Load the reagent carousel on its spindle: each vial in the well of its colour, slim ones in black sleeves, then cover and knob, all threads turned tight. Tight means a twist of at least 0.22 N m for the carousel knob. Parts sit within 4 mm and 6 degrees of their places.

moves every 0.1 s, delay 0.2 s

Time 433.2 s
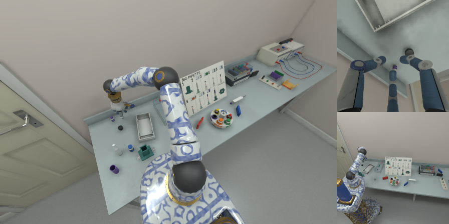C552 R417672382491599508437501422037t500474646i523513647m477513646e494581350

R459507508502495501500
R472512506
R484514504
R494511502e495512501
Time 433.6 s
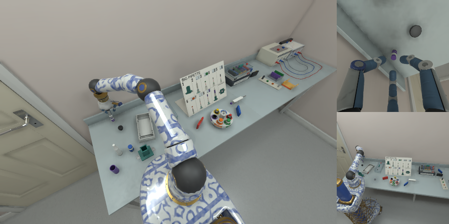C552 R400675385490599509443502418037t500474646i523513647m477513646e478592348

R499507501
R501504501
hold
R500500500
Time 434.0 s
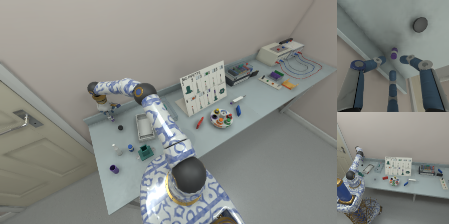C552 R398679386490599509443502418037t500474646i523513647m477513646e477595348

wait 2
R500505500t500503500i497498500m503498500
R500511500t500504500i496498500m504498500
R500516500t500501500i499499500m501500500
R500518499t500504499i494497498m505497498
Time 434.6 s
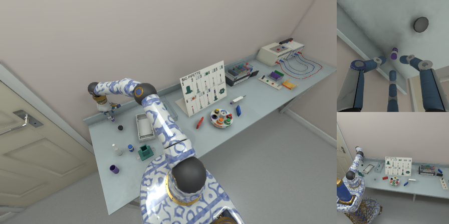C552 R398680386490599509443502418034t500475646i522512647m479512646e476596349

R500515499t500502500i498499500m501499500
R500510500t500502499i496498499m503498499
R500506500t500500501i500500501m500500501
Rt500506501i495497501m504498501
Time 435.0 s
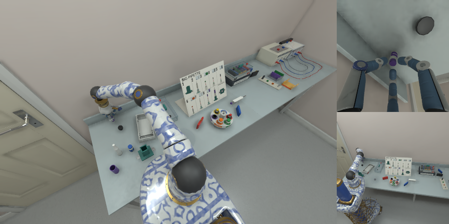C552 R398687386490599509443502418026t500479646i518510646m482510646e476599349

R500501500t500509501i497498501m507496501
R500501500t500505500i495498500m504498500
Rt500504500i495497500m505497500
Rt500504498i494497497m505497497
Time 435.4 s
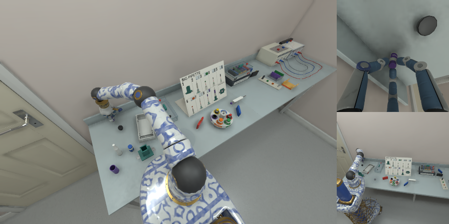C552 R398688386490599509443502418016t500485647i515508647m486508647e476600349

Rt500508496i491495494m510495494
Rt500509495i490494493m511494493
R500499500t500507496i491495495m509495495
R501491500
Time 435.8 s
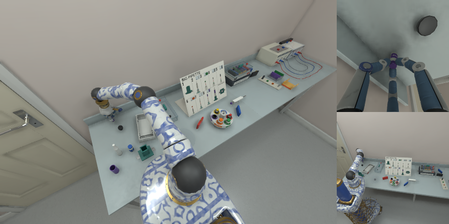C552 R398688386490599509443502418013t500486646i513507646m487508646e476600349

R501481500
R503468500500501500500
R506458500500503500500
R518456500499507500500e521469500
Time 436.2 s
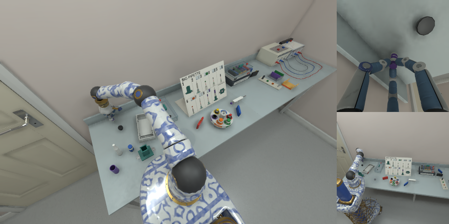C552 R399683386490599509443502418013t500486646i513507646m487507646e477595348

R531459500499511501500t500507497i490494495m509494495e532465503
R544469501499513501500t500508496i489494494m511494494e541464503
R551480501498513500500t500509495i487493493m512493493e544468501
R555490501498513500500t500510495m513493493e544472499
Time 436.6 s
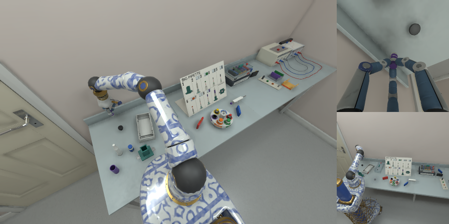C552 R408666386490599511434501425013t500486646i513507646m487507646e489581349

R556496501498513500500e544475497
R558498501498513500500e542477494
R557499501498513500500e540479492
R557500501498514500500e539481490
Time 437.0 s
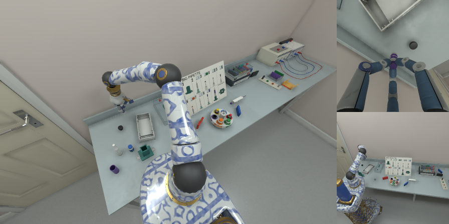C552 R430662386491599511421499439013t500487646i513507646m487507646e507570347

R556500501498514500500e536483488
R557500501498513500500t500508496i489494494m510494494e535484486
R557500501498513500500t500509496i487493493m512493493e533486485
R557500501498513500500t500508497i489494494m511494494e532487484
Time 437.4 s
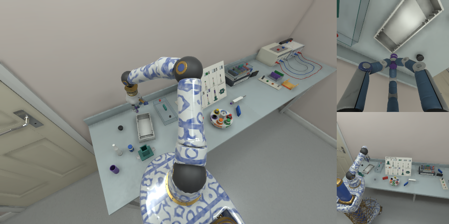C552 R453662386492599510411498455013t500487646i513507646m487507646e523562342

R556500501498513499500t500507497i490494495m509494495e530489484
R556500500498513499500t500506497i491495495m508495496
R556500500498514500500
R557500501498513500500t500507497
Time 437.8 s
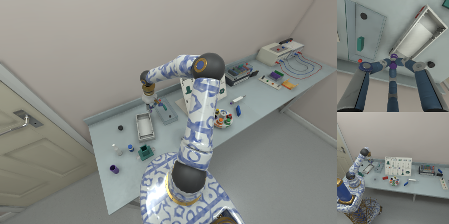C552 R477662387494599509404497473013t500486646i513507646m487507646e535557335

R556499501498513499500
R556500501498513499500
R556500501498513499500e523498484
R556500501498513499500e523500485
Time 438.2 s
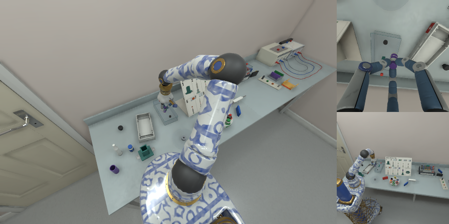C552 R500662387496600508400496492013t500486646i513507646m487507646e545554327

R556499501498513499500
R556499500498513500500
R557500500498513500500
R556500500498513499500
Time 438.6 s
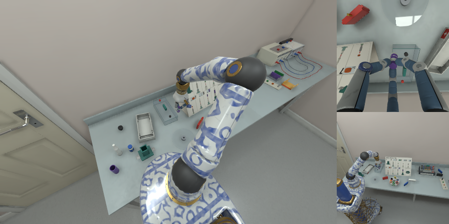C552 R523662387497600506401497511013t500486646i513507646m487507646e554554321

R556499501498514499500
R556499501498514499500i490495495m509495495e518507492
R556500501498513499500e519509493
R556501501498513499500e517511495
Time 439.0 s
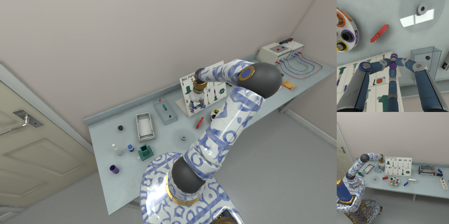C552 R546662388498600503405497530013t500486646i513507646m487507646e562556317

R554503500498513499500e515512497
R551505500499511498500e515513499
R545508500499509498500e514513501
R533511501e511513503
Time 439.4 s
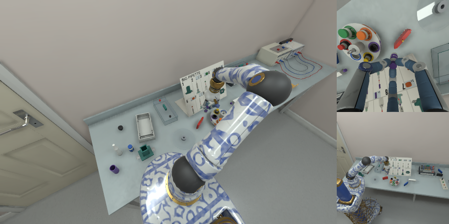C552 R569662388499600501412499547013t500486646i513507646m487507646e569562316

R521513500
R510511500
R503507500i491495496m509495496
R500504500
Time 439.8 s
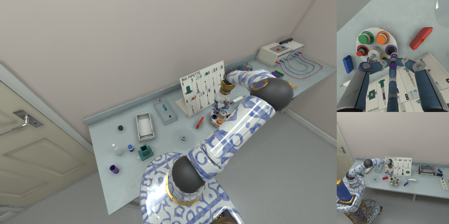C552 R582667388500600500415500552013t500486646i513507646m487507646e573566317

R499502500
R500501500
hold
hold
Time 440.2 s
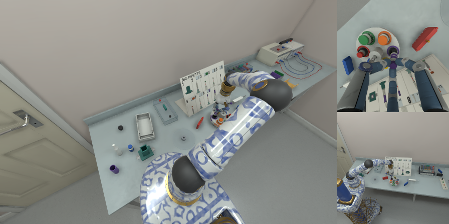C552 R582669388500600500415500552013t500486646i513507646m487507646e573567317

hold
hold
R500507499504500498500
R500514499508500495500
R500516498507500496500i490494494m510495495
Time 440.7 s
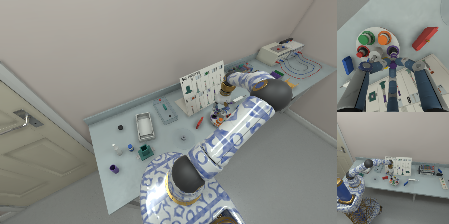C552 R582670388502600502414500552013t500486646i513507646m487507646e573566317

R499516499t500509496i489493494m511494494
R500517500t500508496i490494494m510495495
R500517500t500507496i491495495m509495495
R500515500
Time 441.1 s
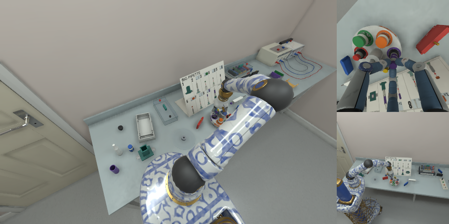C552 R582677388505600508415500552013t500486646i513507646m487507646e573567317

R500512500t500507497
R500507500
hold
hold
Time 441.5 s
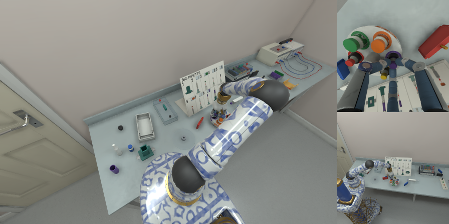C552 R582682388505600508414500552013t500486646i513507646m487507646e574569319

Rt500505498i493496497m506496497
R500499500t500502499i498499499m502499499
Rt500499500i501500500m500501500
Rt500499500i501501500m499501500
Rt500498500i501501500m499501500
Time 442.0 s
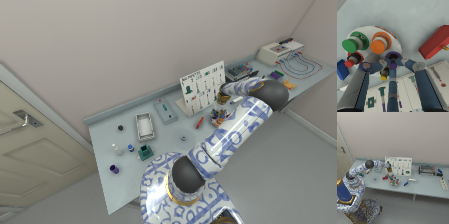C552 R582682388505600508415500552015t500486646i514508647m486508646e574569319

Rt500498500i502501500m498501500
Rt500494500i504503500m495502500
R500496500m496502500
R499487500t500496500i503502500
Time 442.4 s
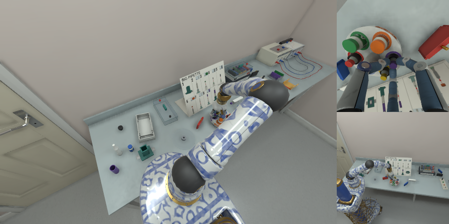C552 R582682388505600508415500552019t500483647i516509647m485509646e574569319

R492479498t500496500i503502500m497502500
R479475494500499500500t500492500i507504500m493504500
R464478491500496500500t500492500i507504500m493504500e485478491
R452488489499492500500
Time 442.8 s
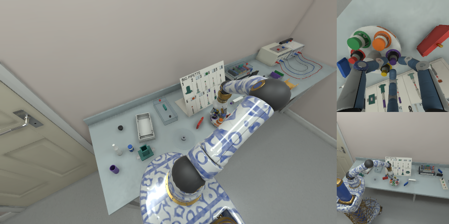C552 R580676387505600508414500552030t500477647i520512647m480511646e570564316

R446496488498489500500
R444500487498488500500
R443500485499488500500
R445500484499489500500e481488503
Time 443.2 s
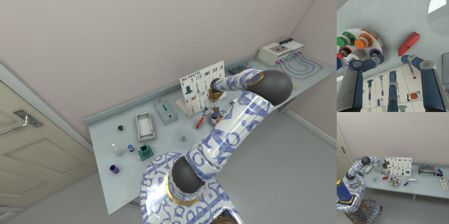C552 R560672382505600508409501541044t500470647i526515647m474515646e562556316

R444500483498489501500
R445500483498488501500
R445500482498488501500
R446500481499488500500
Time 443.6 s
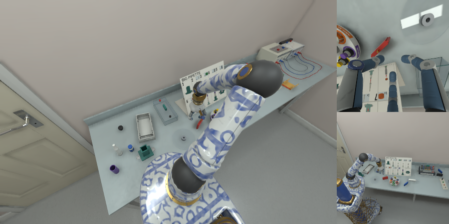C552 R537672375504600507403502526045t500470647i526515647m474515646e553551317

R446500480499488500500
R446500480498489501500e479496507
R446500479498489501500e481499508
R447500478498489501500
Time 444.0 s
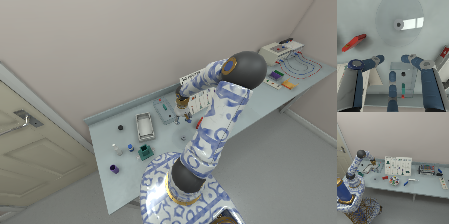C552 R515672367504600506400503509045t500470647i526515647m474515646e542548320

R447500477498488501500
R447500476498488501500
R447500475499488501500
R448500474499489501500e475503511
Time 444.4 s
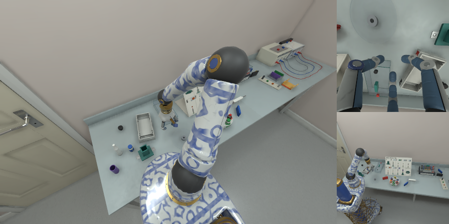C552 R493672358502600504400503492045t500470647i526515647m474515646e532547324

R449500473498489501500
R450500473498489501500
R450500473498489501500
R450500471498488501500
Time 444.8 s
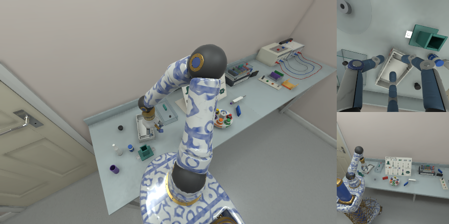C552 R472672347502600503403502476045t500470647i526515647m474515646e521549328

R452500472498489501500e471511511
R456502473499491501500e471512510
R464505478499493501500
R475510484
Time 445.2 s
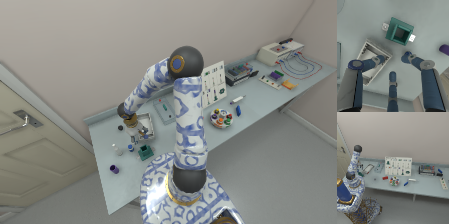C552 R452672335501600501408501461045t500470647i526515647m474515646e508553332

R485512491
R494509497
R499506499
R500503500
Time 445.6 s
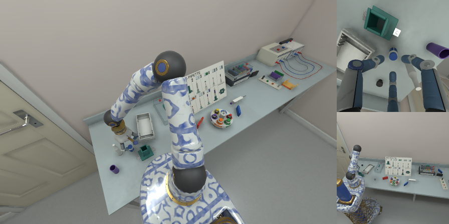C552 R442676329501600500410500457045t500470647i526515647m474515646e500557335

hold
hold
hold
hold
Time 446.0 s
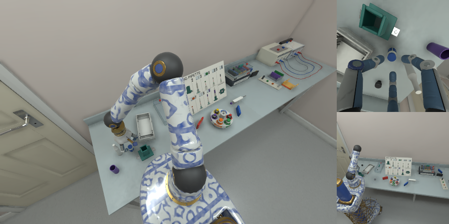C552 R442677329500600500410500457045t500470647i526515647m474515646e500557335

R501506501t500505500i495497500m504498500
R501512501
R501517501t500502500i499499500m501499500
R501518501t500504499i495497498m505497498
R501515501t500501500i499499500m502499500
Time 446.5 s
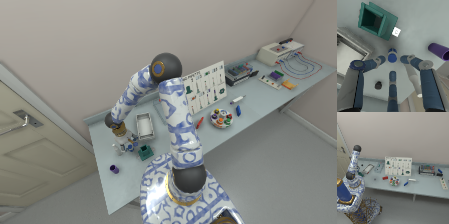C552 R442680330500600500410500457037t500474647i523513647m477513646e498559336

R500511500t500503499i495497498m504498499
R500506500t500501501i500500501m500500501
Rt500504501i497498501m503498501
R500501500
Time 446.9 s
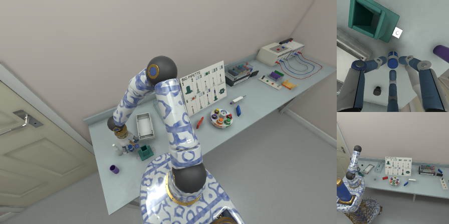C552 R442686330500600500410500457030t500476646i519511646m480512646e495562338

Rt500506500i496498500m504498500
Rt500505500i495498500m505497500
Rt500504498i494497498m505497498
Rt500508496i489493494m510494495
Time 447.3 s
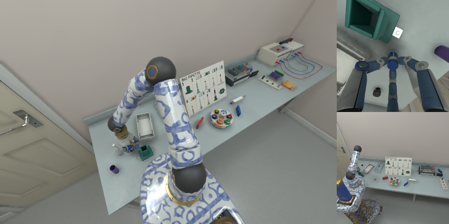C552 R443687330500600500410500457024t500481647i517510647m482510647e495562338

Rt500512494i485491491m515492491
R500499500
R501491500m514492492
R501480500t500512494
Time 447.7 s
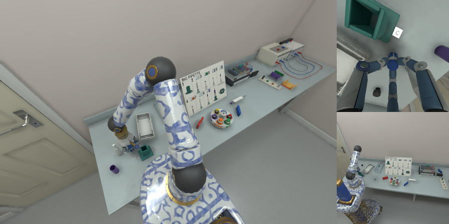C552 R442687330500600500410500457020t500482647i516509646m484509646e495562338

R502466501i485491491m514492492
R505456502e528478486
R515453508500499500500m515491492e537477484
R526457514500498500500
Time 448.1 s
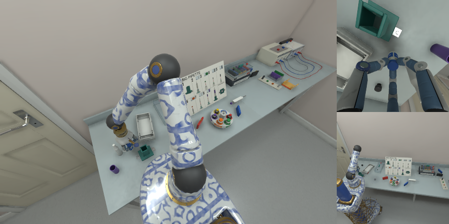C552 R443677330500600500410500457020t500482646i515509646m484509646e502555333

R538470521
R546484526499499499500
R551494528499498499500e542496491
R552498529e541499492
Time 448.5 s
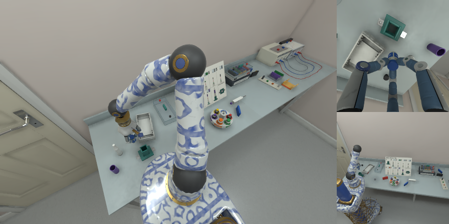C552 R455662337499600501410500455020t500482646i515509646m484509646e519547326

R552500528e538500491
R552500528500499499500e535501490
R552500527500498499500e534503490
R552500527e532504490
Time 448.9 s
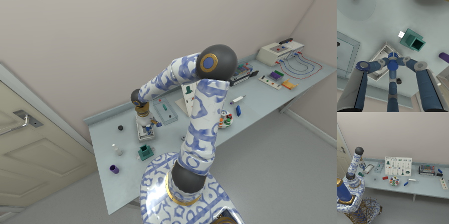C552 R476661348499600500411499454020t500482646i515509646m484509646e536547322

R552500527501499499500e531506491
R552500527501499499500e530507491
R552500526500498499500
R552500525
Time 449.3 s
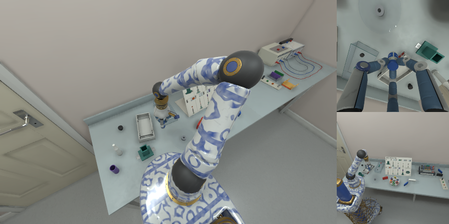C552 R497661360500600500412500452020t500482646i515509646m484509646e550550318

R552500525500499499500
R553500525500499499500
R553500524e525514494
R553500523501498500500
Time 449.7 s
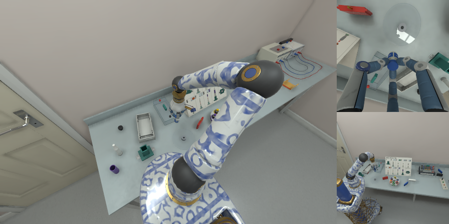C552 R519661370500600499413499450020t500482646i515509646m484509646e561555315

R553500523
R553499523500499499500
R552499522500499499500
R553500521e517519501
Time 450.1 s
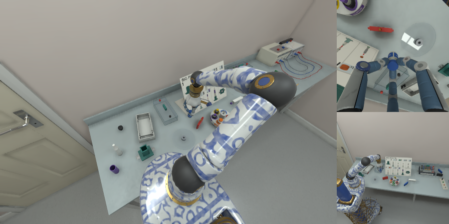C552 R541661380499600500415499448020t500482646i515509646m484509646e570561314

R554500520501498499500e517521502
R554500519e515520503
R554500518500499499500e512520505
R554500517500499499500e511521507
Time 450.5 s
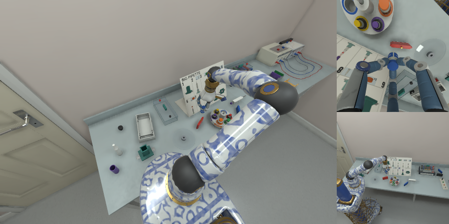C552 R563661389499600500416499446020t500482646i515509646m484509646e577570314

R554500516500498499500e510523508
R554500515
R550504512501499499500
R543508509501499499500
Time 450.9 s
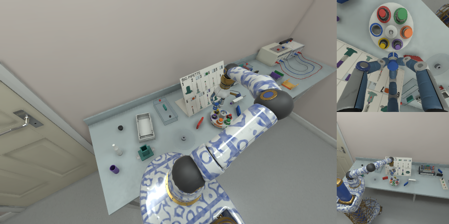C552 R586661396499600499417499444020t500482646i515509646m484509646e581580318

R528514506
R513518504
R503516502
R501509501
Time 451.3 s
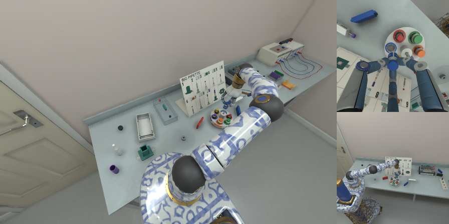C552 R601666399499600500418499443020t500482646i515509646m484509646e583588321

R499504501
R499502500
hold
hold
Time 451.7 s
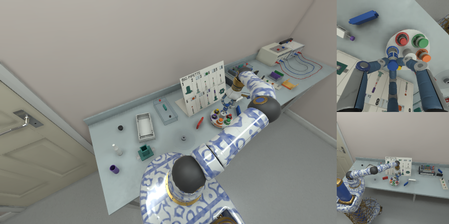C552 R602670399500600500418500443020t500482646i515509646m484509646e583589322

hold
R500505501
R501511501
R502516500
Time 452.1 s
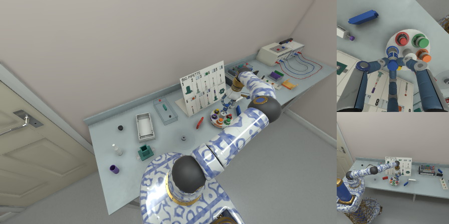C552 R602670399500600500418500443020t500482646i515509646m484509646e583589322

R501516500
R500516500
R500514500
R500512500
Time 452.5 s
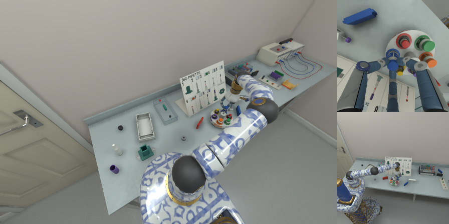C552 R602677399500600500418500443020t500482646i515509646m484509646e584592323

R500510500
R500506500m514490492e502506500
hold
hold
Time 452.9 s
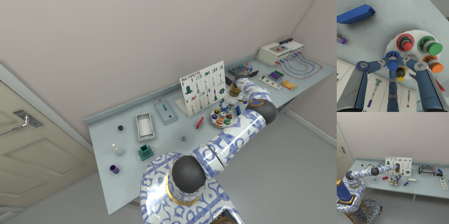C552 R602681399500600500418500443020t500482646i515509646m484509646e584595323

hold
Rt500509496i489493494m511493494
R500499500t500503498i496497498m504498498
Rt500499500i501500500m499500500
Rt500499500i501501500m499501500
